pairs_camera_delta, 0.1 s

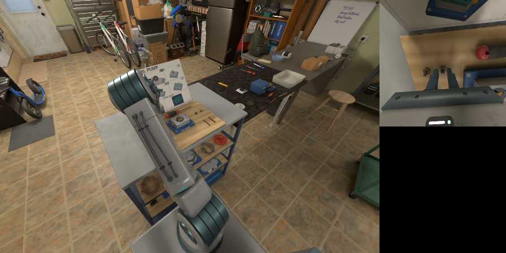R -199 -16 875, 0 72 70, 81 -42 42, 21. Base. Camera 643, 0 -71 -70

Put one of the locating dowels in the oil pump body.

position x=+0 y=+0 z=+0 rotation rx=+0.0 ry=-0.4 rz=-0.4 grip=-21 | base forward=+0 left=+0 turn_left=+0.0
